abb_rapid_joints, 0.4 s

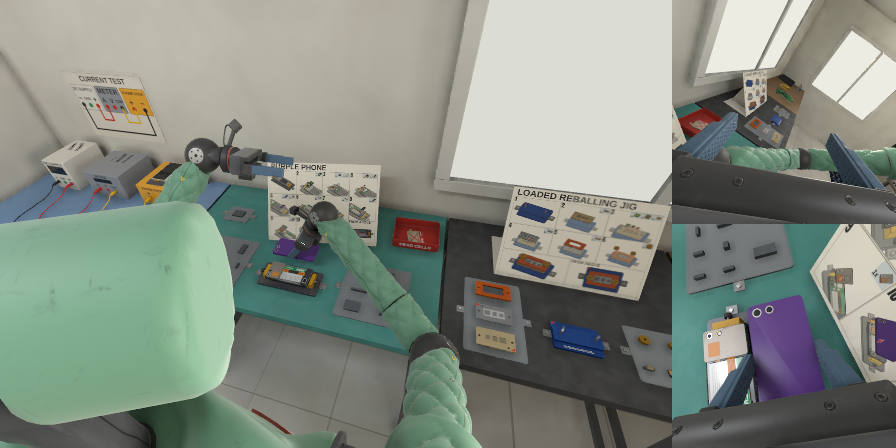R joints 45 5 -53 85 -122 80 -35, 771 244 73, -1 56 -83, 100 3 0, 74. L joints 33 41 -10 121 -72 62 -12, 688 189 465, 21 -97 -12, -91 -24 33, 110. Torso joints 740. Base. Camera 50 -183 916, 70 26 -67, 32 -95 -4
T_ROB_R: MoveAbsJ [45.3,5.0,-52.8,84.5,-121.5,80.0,-35.0], vmax, fine, tool0;
T_ROB_R: g_MoveTo 74.2;
T_ROB_L: MoveAbsJ [32.7,40.9,-10.2,120.8,-72.5,62.2,-11.8], vmax, fine, tool0;
T_ROB_L: g_MoveTo 110.0;
Set_torso [740.3];
Set_base [0.0,0.0,0.0];

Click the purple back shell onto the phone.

T_ROB_R: MoveAbsJ [41.8,7.6,-54.0,95.0,-123.5,82.2,-28.8], vmax, fine, tool0;
T_ROB_R: g_MoveTo 64.4;
T_ROB_L: MoveAbsJ [32.6,40.9,-10.2,120.7,-72.5,62.2,-11.9], vmax, fine, tool0;
Set_torso [741.2];
Set_base [0.0,-0.2,0.0];
